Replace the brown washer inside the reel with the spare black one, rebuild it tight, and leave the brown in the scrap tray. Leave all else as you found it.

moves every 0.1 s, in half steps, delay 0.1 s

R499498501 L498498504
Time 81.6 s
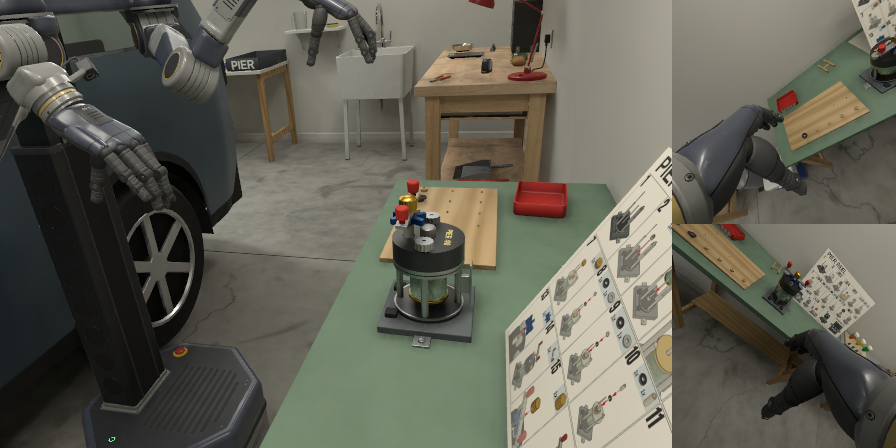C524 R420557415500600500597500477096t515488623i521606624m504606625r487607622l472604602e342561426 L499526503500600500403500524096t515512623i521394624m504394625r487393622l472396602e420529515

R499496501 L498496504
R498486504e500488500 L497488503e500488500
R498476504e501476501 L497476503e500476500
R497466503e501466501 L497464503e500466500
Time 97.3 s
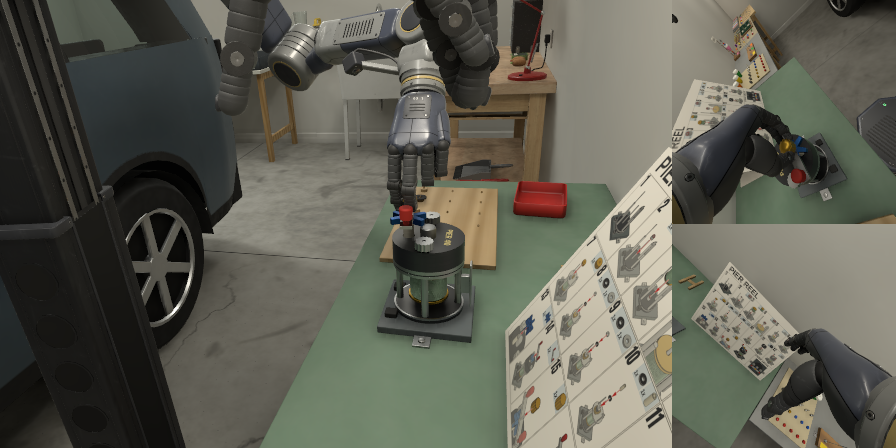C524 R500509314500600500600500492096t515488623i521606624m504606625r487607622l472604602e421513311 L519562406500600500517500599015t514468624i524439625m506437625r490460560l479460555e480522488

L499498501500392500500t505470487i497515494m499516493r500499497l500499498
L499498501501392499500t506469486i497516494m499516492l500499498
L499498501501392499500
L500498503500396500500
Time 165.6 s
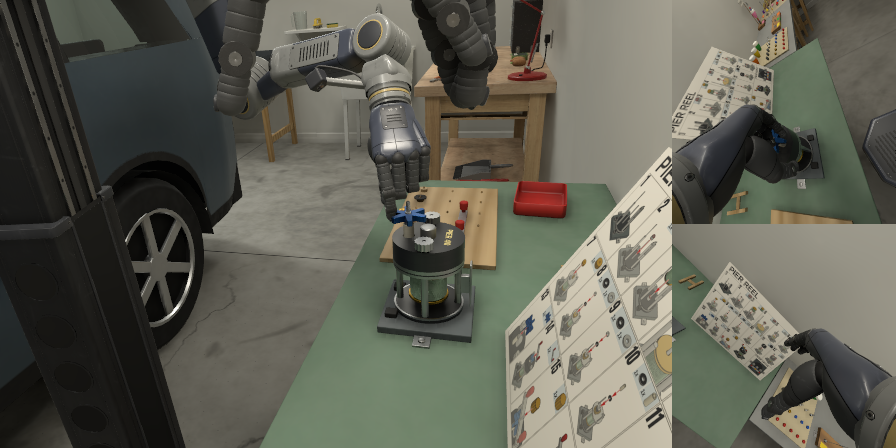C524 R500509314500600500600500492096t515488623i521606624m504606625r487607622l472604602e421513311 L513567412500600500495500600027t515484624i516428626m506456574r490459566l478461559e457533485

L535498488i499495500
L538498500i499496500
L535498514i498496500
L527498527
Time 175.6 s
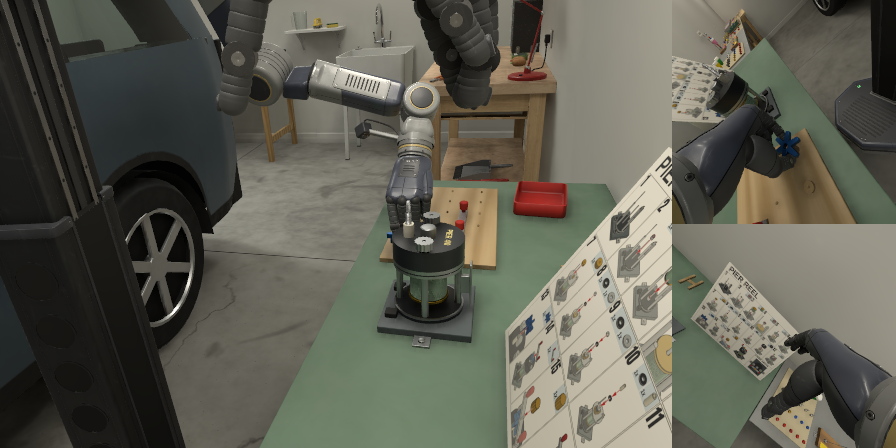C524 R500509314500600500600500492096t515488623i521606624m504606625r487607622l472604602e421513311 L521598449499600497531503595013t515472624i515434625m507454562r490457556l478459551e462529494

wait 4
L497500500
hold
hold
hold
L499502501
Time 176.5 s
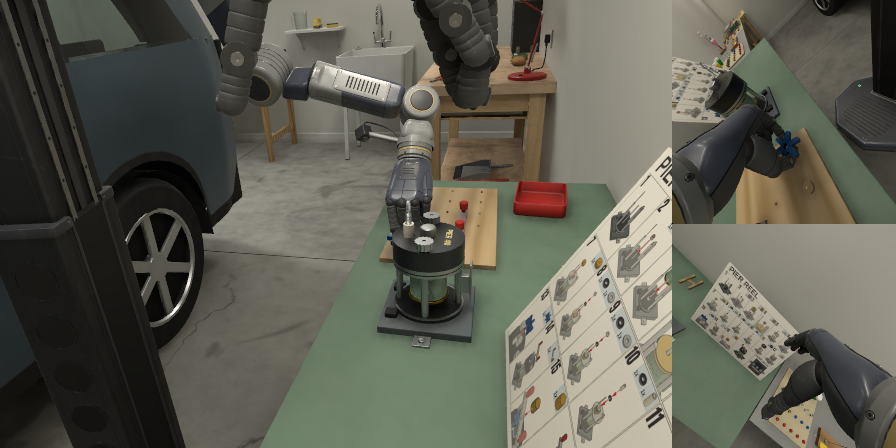C524 R500509314500600500600500492096t515488623i521606624m504606625r487607622l472604602e421513311 L521598449499600497531503595013t515472624i515434625m507454562r490457556l478459551e462529493

L497506503
L498512504
L499516501
L499510501
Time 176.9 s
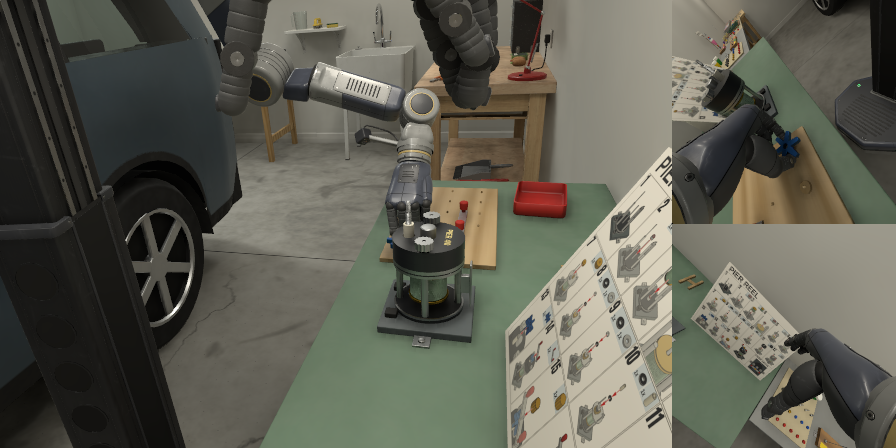C524 R500509314500600500600500492096t515488623i521606624m504606625r487607622l472604602e421513311 L521600449499600497531503595013t515472624i515434625m507454562r490457556l478459551e462529493

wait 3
Lt501493498i501507498
Lt500501500i500501500
Lt500502500i500499500
L499498501t500502500i500497500
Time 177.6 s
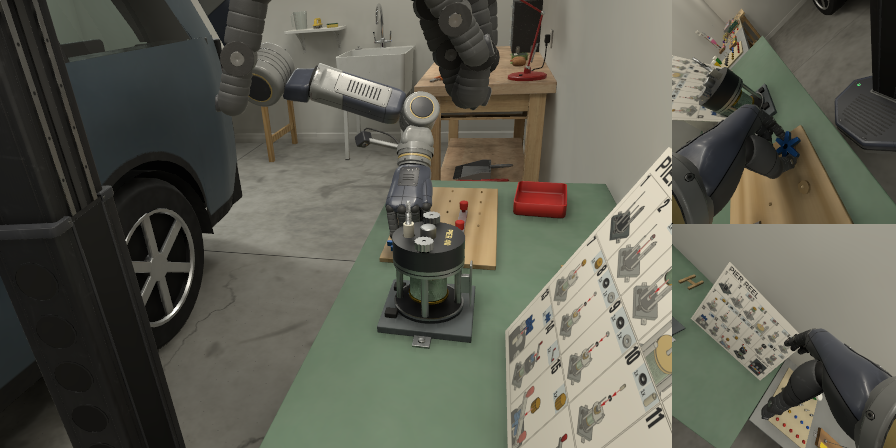C524 R500509314500600500600500492096t515488623i521606624m504606625r487607622l472604602e421513311 L521601449499600497531503595015t515474624i515434625m507454562r490457556l478459551e463529493

L499488501t500503500i500496500
L499478501
L499476501t500502500i500498500
L497478500t500502500m500500501r500501501l500500501
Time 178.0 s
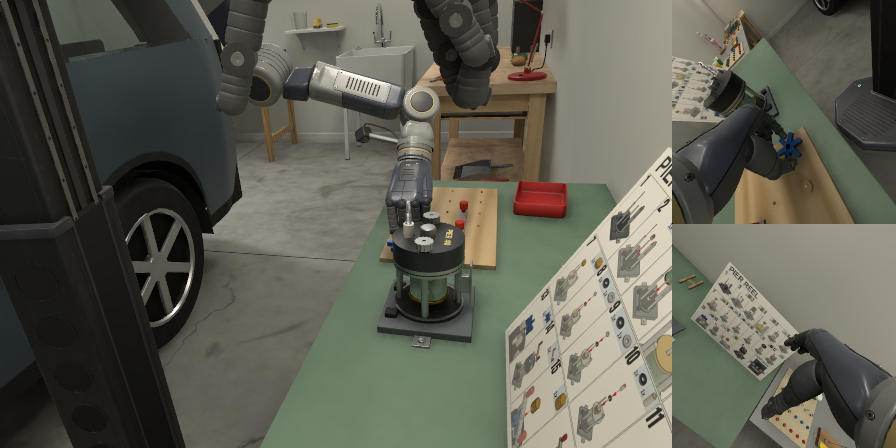C524 R500509314500600500600500492096t515488623i521606624m504606625r487607622l472604602e421513311 L521598449499600497531503595019t515476624i515430625m507454562r490457556l478459551e462529493

Lm500501505r500502504l500500503
L499496501m500501506l500501503
Lm499500506r500501507l501502505
Lm499500506r500501505l500501503
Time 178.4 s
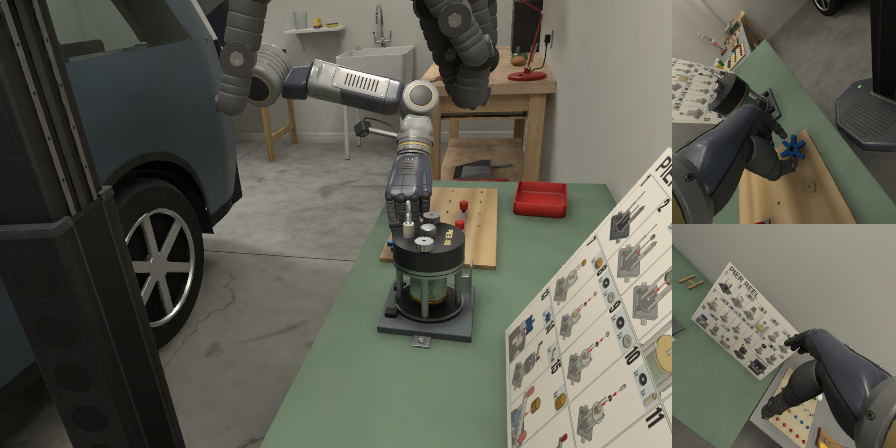C524 R500509314500600500600500492096t515488623i521606624m504606625r487607622l472604602e421513311 L521596449499600497531503595021t515478624i515429625m507456568r490459559l478459554e461529494

Lr500501501
Lt500504501i500495501m500501507r500501500l501501501
Lt500514502i501486502m499500521r500501500
Lt500525501i503477501m498473545r500500502
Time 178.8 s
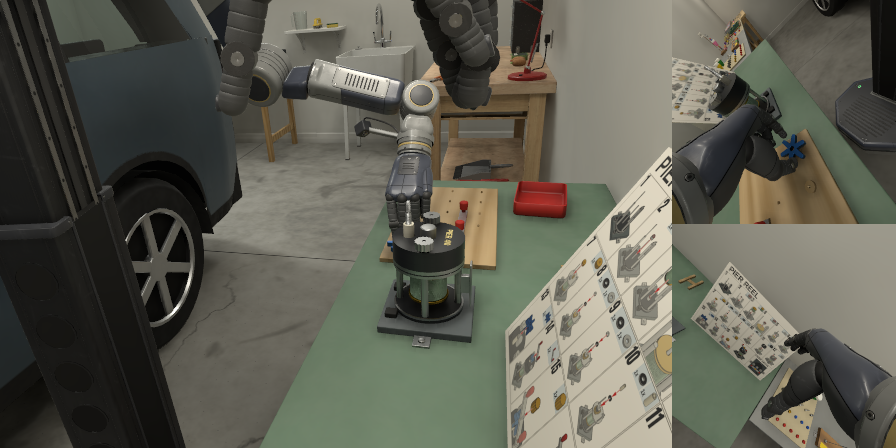C524 R500509314500600500600500492096t515488623i521606624m504606625r487607622l472604602e421513311 L521596449499600497531503595024t515480625i515425626m506457575r490460563l478461557e462529494

Lt500529498i507474498m499447546r500500502l500500502
Lt500521496i504482497m500446529r500500502
Lt500511497i505489498m502461508r500500502
Lm502482500r500499501l500500501
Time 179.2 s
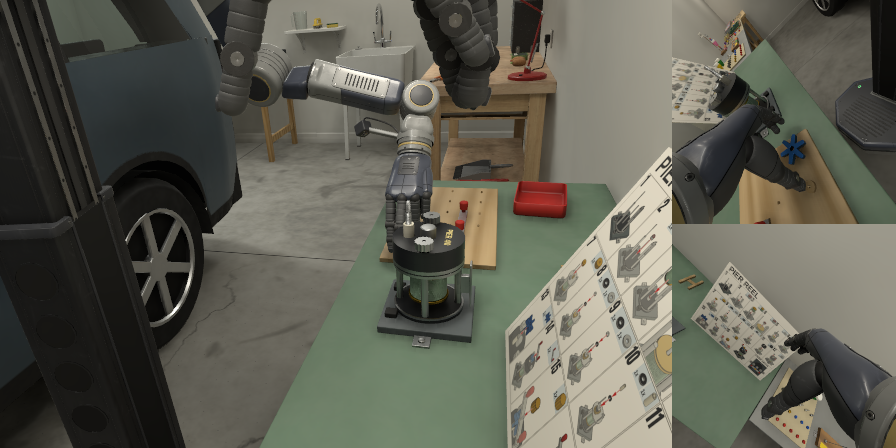C524 R500509314500600500600500492096t515488623i521606624m504606625r487607622l472604602e421513311 L521596449499600497531503595094t515510624i521397625m505406626r490460565l479461559e462529494

hold
Li501500500
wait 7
Lt500487501i500511501m500508500
L499498501t500483501i500515501m500513500
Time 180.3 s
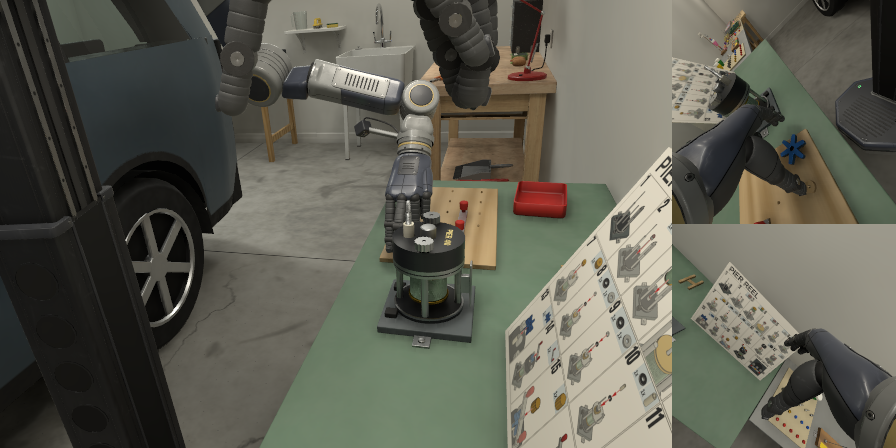C524 R500509314500600500600500492096t515488623i521606624m504606625r487607622l472604602e421513311 L521596449499600497531503595096t515512623i524394624m506394625r490460566l478461560e462529494

L499486501500502500500t500485501i500514500m500512500
L497468500500506500500t500487500i500511500m500512500
L499444496500510500500t500487500i500512500m500512500
L505420490500516500500t500488500i500513500m500512500
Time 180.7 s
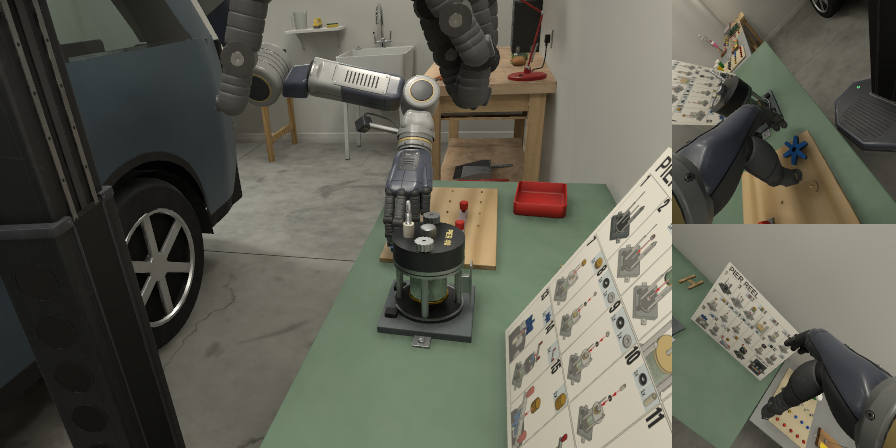C524 R500509314500600500600500492096t515488623i521606624m504606625r487607622l472604602e421513311 L521593449499600497533503594070t515494624i524412625m506408625r490460566l478461560e462529494

L509404481501520499500t500489500i500512500m500512500
L513400469503522500500t500491500i500512500m500512500e556470514
L518404454501524501500t500492500i500505500m500512500e573462506
L523410442500526500500t500498500i500504500m500505500e582458493
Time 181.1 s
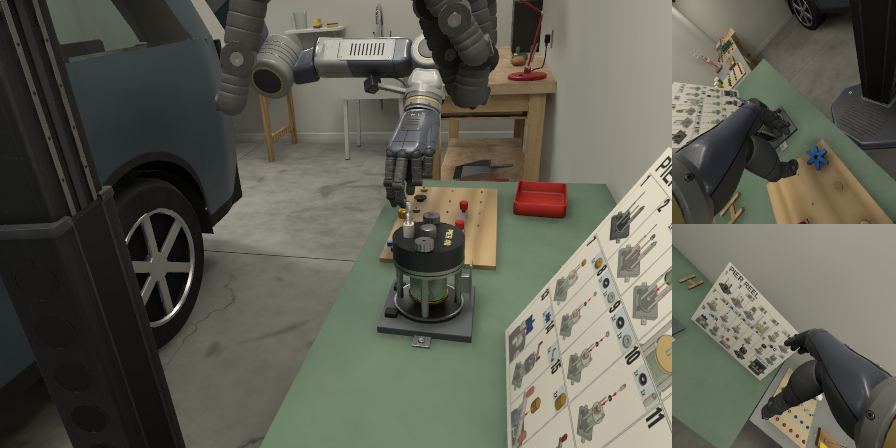C524 R500509314500600500600500492096t515488623i521606624m504606625r487607622l472604602e421513311 L523574444499600498546502589040t515480624i524427625m506424625r490460566l478461560e469525497

L523420430500526500500t500498500i500502500m500504500
L524430422500526500500m500501500
L519444410500526500500t501494499i500504499m500504499r500500499l501499499
L509458403500526500500t500499500i500501500m500501500r500500501l501500500
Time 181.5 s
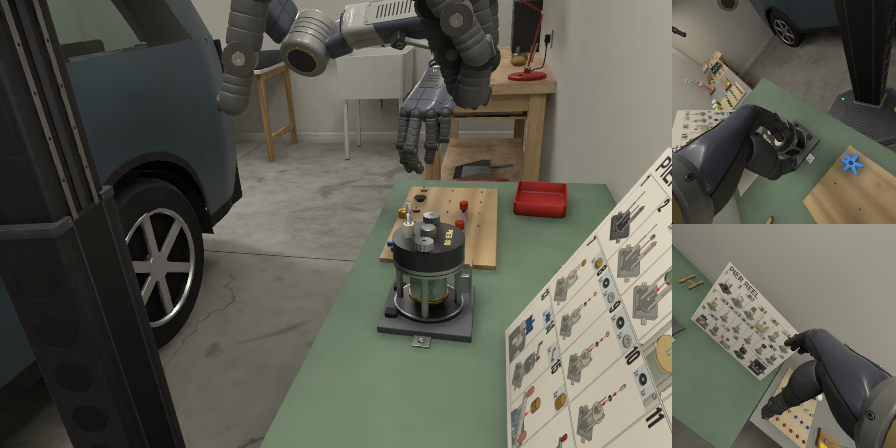C524 R500509314500600500600500492096t515488623i521606624m504606625r487607622l472604602e421513311 L528556430499600499562501578031t515477624i524432625m506431625r490460566l478461560e487515492

L494476398500524497500t500494499i500503499m500503499r500500499l500500499
L480494397500524497500t500501501i500498501m500499501r500500501l500500501
L469522406499522499500e522480429
L466544420499522499500
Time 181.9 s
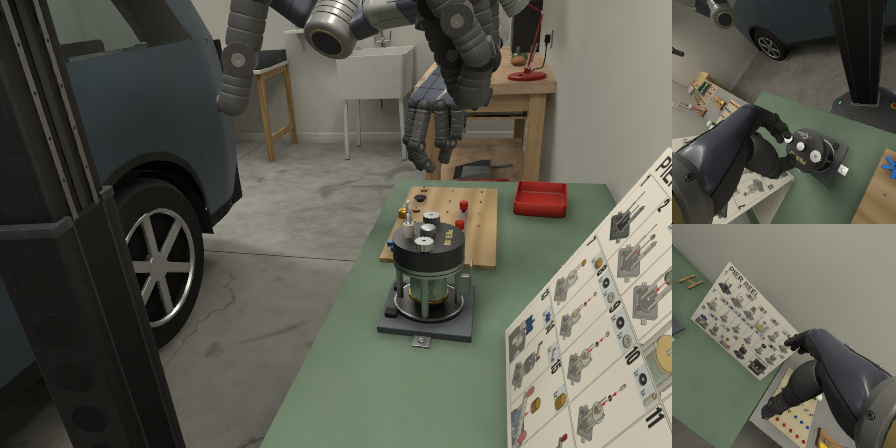C524 R500509314500600500600500492096t515488623i521606624m504606625r487607622l472604602e421513311 L528551407499600500576500565024t515472624i524434625m506433625r490460565l479461559e499508476

L473560449499518499500t500501500
L483564475499514499500
L492554494
L496542501500502500500
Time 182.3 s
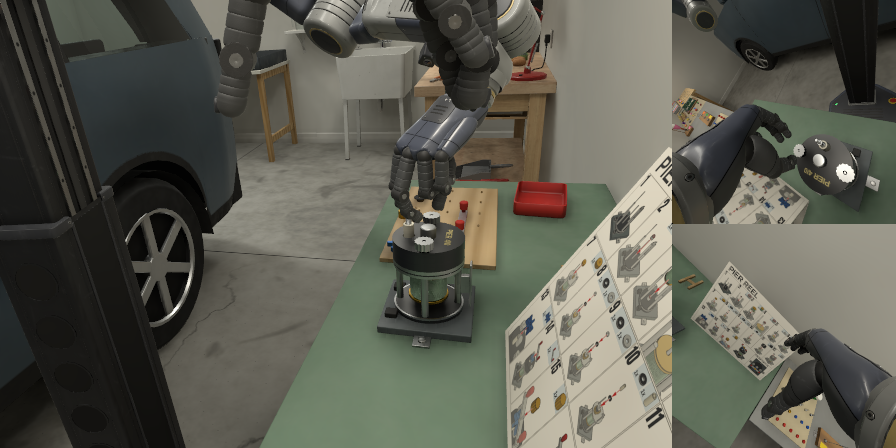C524 R500509314500600500600500492096t515488623i521606624m504606625r487607622l472604602e421513311 L523562394500600500584500553028t515474625i524432626m506432626r490460566l479461560e499507464

L497534503
L497528503
L499520501
L499512501
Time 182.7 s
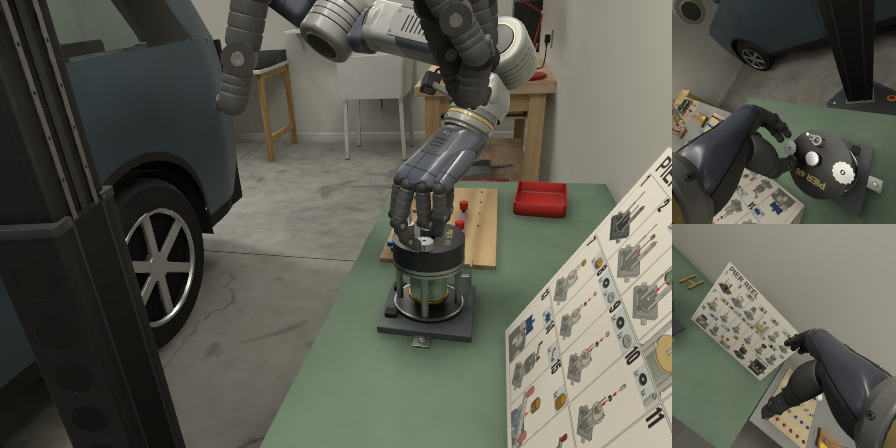C524 R500509314500600500600500492096t515488623i521606624m504606625r487607622l472604602e421513311 L522571394500600500585500553028t515475625i524432626m506432626r490460566l479461560e498508461

L499506501
hold
hold
hold
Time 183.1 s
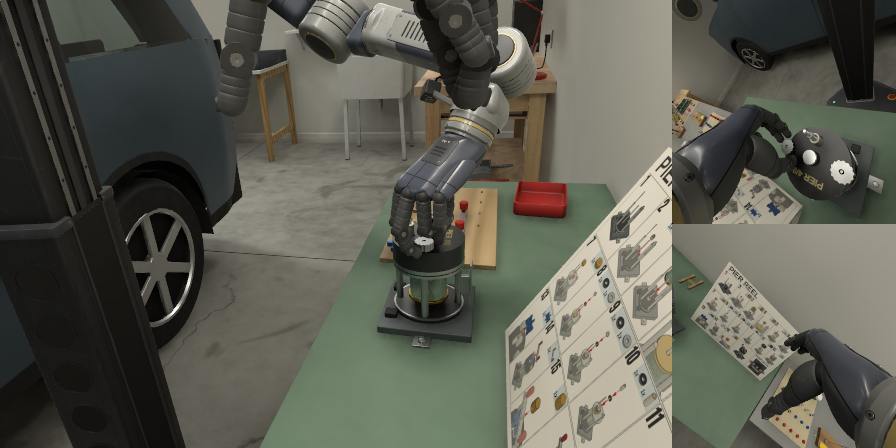C524 R500509314500600500600500492096t515488623i521606624m504606625r487607622l472604602e421513311 L522573394500600500585500553028t515475625i524432626m506432626r490460566l479461560e498508460

hold
L496498504t500495500i500506500m500505500
Lt500494500i500507500m500506500
L497498506i500507500m500506500
Lt500499499i500502499m500501499
L497498503t502481494i499510496m499508496r500500498l500500498
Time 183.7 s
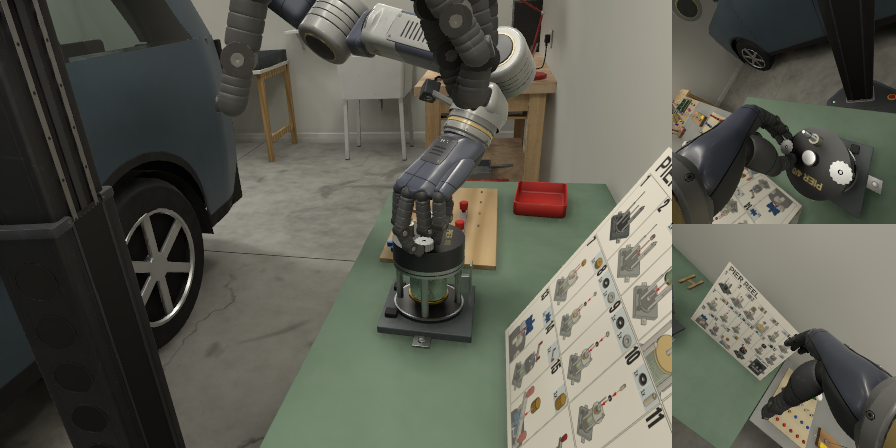C524 R500509314500600500600500492096t515488623i521606624m504606625r487607622l472604602e421513311 L522572394500600500585500553020t515472625i524437626m506437626r490460566l479461560e498508461

Lt504465485i497517493m499516492r500500497
Lt506456476i496523490m499521489l501500497
L497496503499492499500t506456475i496523490m499521489r500500497
L496498501499456499500t506456475i497524489m498522488r500500497l501499497
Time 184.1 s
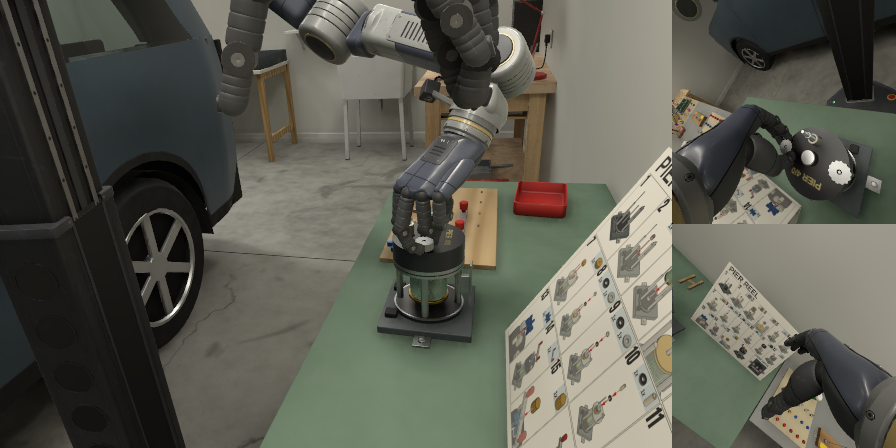C524 R500509314500600500600500492096t515488623i521606624m504606625r487607622l472604602e421513311 L522573394500600500585500553015t516468624i523439625m508438625r490460564l479461557e498508461

L497498503500418500500t505458477i497523490m496522489e457552574
L497498503500398500500t505461480i498520492m496519491r500500497l500500498
L499498501500394500500t504465483i500519493m499517492l500500498
L500498500500394500500t503468485i499518493m501515493r500500497l500500498
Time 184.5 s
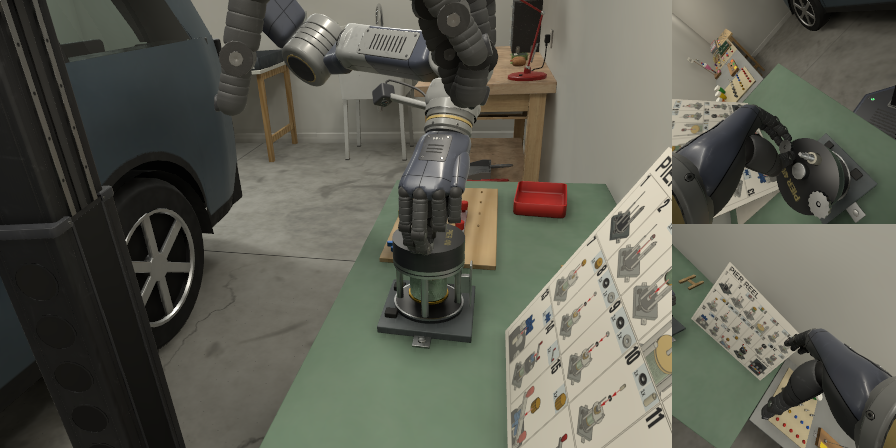C524 R500508314500600500600500492096t515488623i521606624m504606625r487607622l472604602e421513311 L522573394500600501539499592014t515468624i523439625m505438625r491460560l479460555e489518474

L500498500500394500500t503471487i498515494m500515493l500500498
L500498503499394499500t502473489i498514495m501513494r499499498l500499498
L500498503499394499500t502475490i498513495
L500498500500396500500t502476491i498512496m500512495
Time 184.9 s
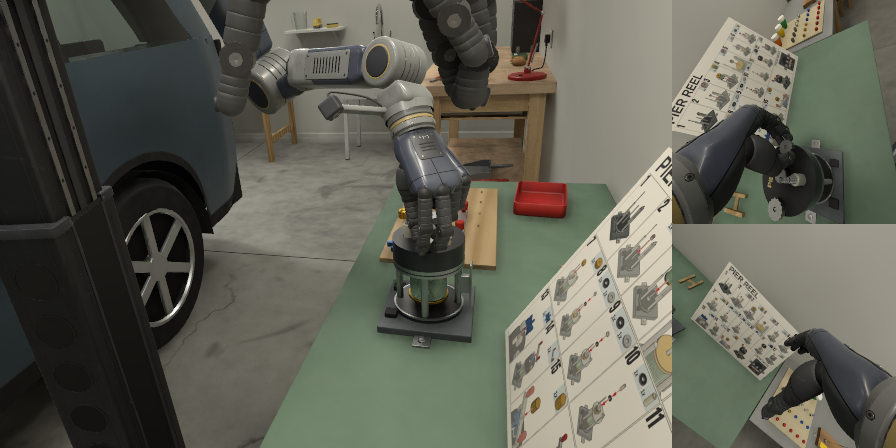C524 R500509314500600500600500492096t515488623i521606624m504606625r487607622l472604602e421513311 L522573394500600500461500592015t515468624i524439625m506437625r490459557l479459552e468530479

L501498501501398499500t502477492m499512495r500499499l500499499e445518458
L500498503501400499500i498511496e461512449
L498498504501400499500
L500500506501396501500t503476491r500498499e531492453
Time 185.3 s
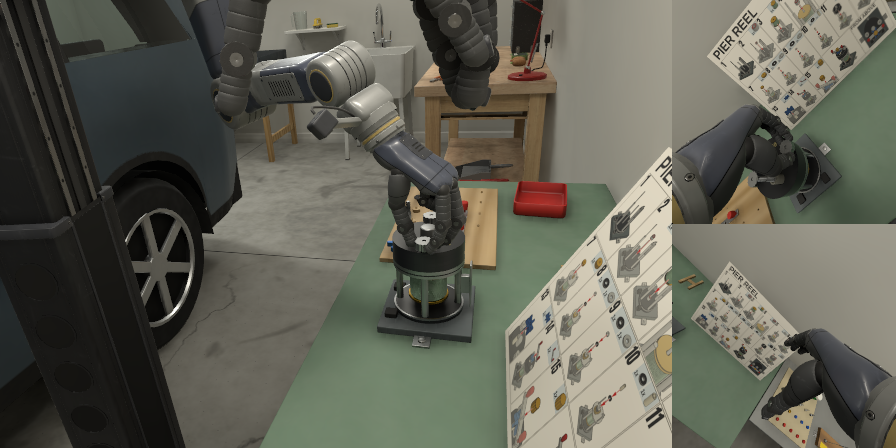C524 R500509314500600500600500492096t515488623i521606624m504606625r487607622l472604602e421513311 L522573394500600500409500540015t514469624i524440625m506437625r490458556l478458551e455535471

L500500506500394500500t504474490i498513495m499514494
L500498506501394499500t504473489
L500498506501396499500t504472488i498514494m500515493
L497498506500428500500t503471488
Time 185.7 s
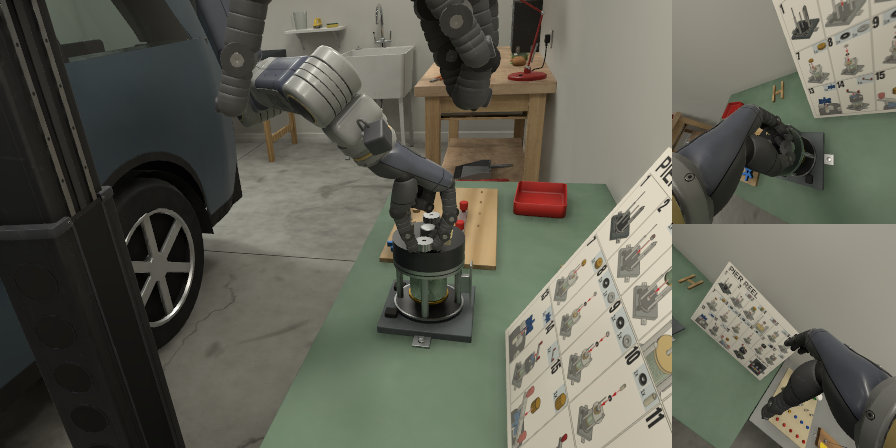C524 R500509314500600500600500492096t515488623i521606624m504606625r487607622l472604602e421513311 L522573394500600500407500464015t515469624i524440625m505438625r490457556l478458551e464532459

hold
L497498506501494501500
hold
hold
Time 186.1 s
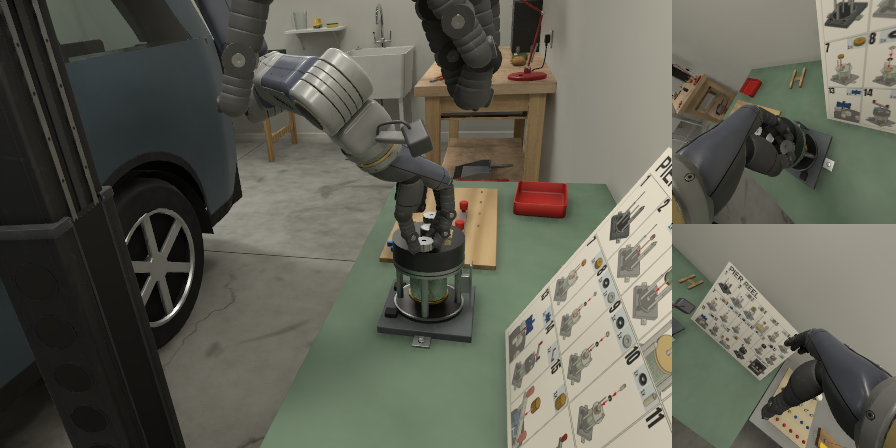C524 R500509314500600500600500492096t515488623i521606624m504606625r487607622l472604602e421513311 L522572394500600500417500444015t515469624i525440625m508438625r490457556l478458551e468529451

L497498503500500500500
hold
Lt503472489i497513496
hold
L497498503500500500500
hold
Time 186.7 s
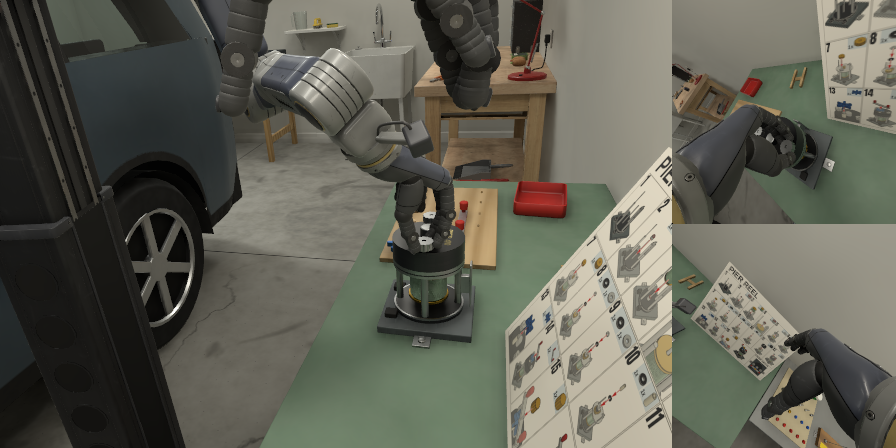C524 R500509314500600500600500492096t515488623i521606624m504606625r487607622l472604602e421513311 L522572394500600500418501443015t515469624i525440625m508438625r490457556l478458551e468528451

hold
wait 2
L498498504499504501500t502484495i498507498m499508497
L498498504499508501500t500498500i500501500m500501500
L498498504500508500500t500501500i500499500m500499500
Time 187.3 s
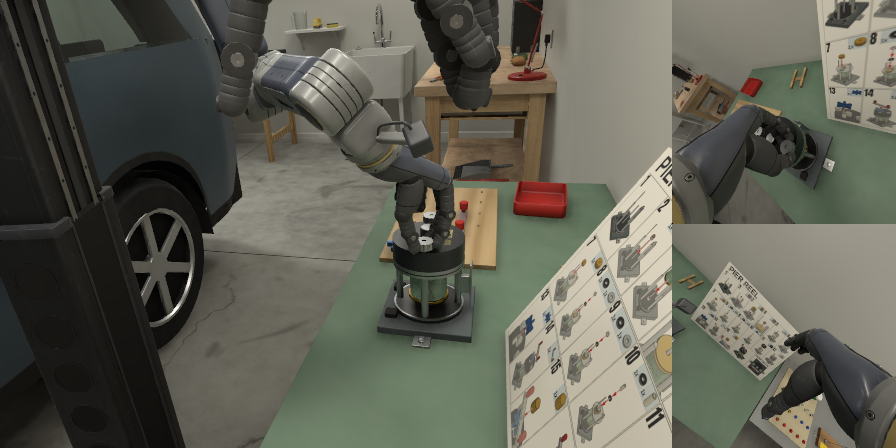C524 R500509314500600500600500492096t515488623i521606624m504606625r487607622l472604602e421513311 L522572394500600500417500444015t515469624i525440626m507438625r490457556l478458551e468528451

L497500503500512500500t500502500i500498500m500497500
L497500503499546501500t500503499i500496499m500496499
L498500504499582501500t499505499i500493499m500494499r500501502l500501501
L498498504500598500500i499494500m499497500r500502504l500502504
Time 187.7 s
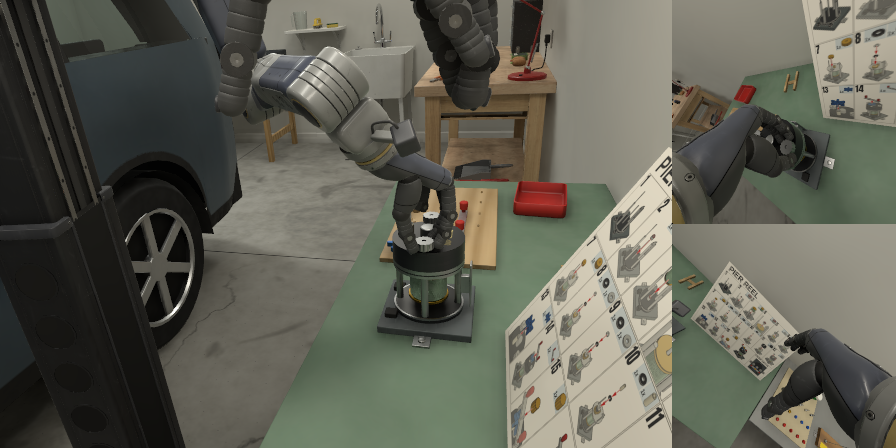C524 R500509314500600500600500492096t515488623i521606624m504606625r487607622l472604602e421513311 L522573394499600500409500459022t515472624i525437626m508434625r490457556l478458551e466530455

L497498503499602499500t500501500r500504505l501503504
L497498500499598499500i499499500r500502506l501501505
L497498500499594499500r500500504
L500498500499594499500r500499503l500500503e493502525
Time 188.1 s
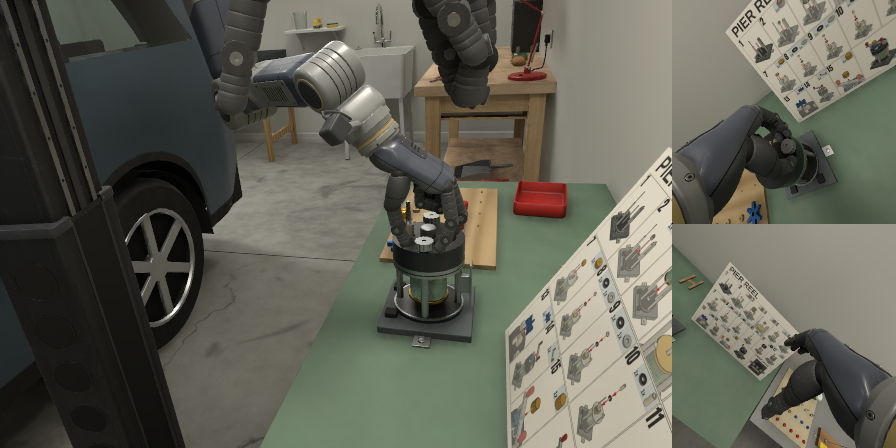C524 R500509314500600500600500492096t515488623i521606624m504606625r487607622l472604602e421513311 L522573394499600500405499531029t515475624i524431626m507431625r490460561l479461555e455535468

L501500501499592499500r500500502
L501500504500594500500r500500502l500500502
L498498504500600500500r500500502
L498498504500602500500
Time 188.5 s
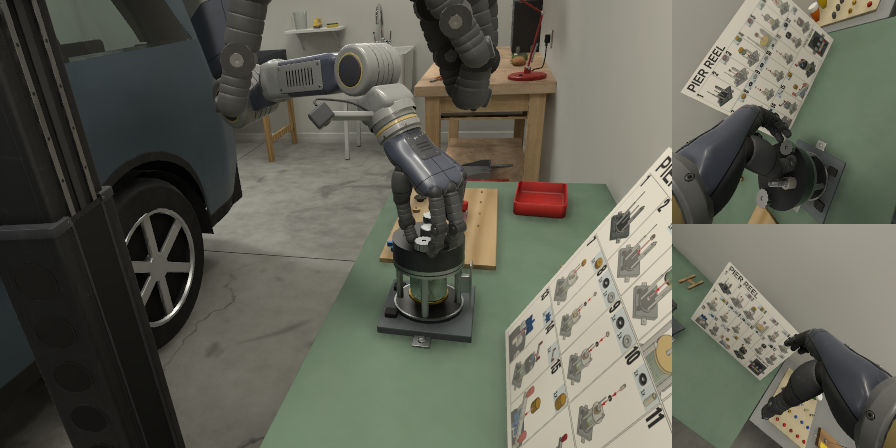C524 R500509314500600500600500492096t515488623i521606624m504606625r487607622l472604602e421513311 L522573394500600501447499585029t515475624i524431625m507431625r490460565l478461558e458534472

L497500503500602500500
L497500503499604501500
L497498503499604501500
L497498503501602501500
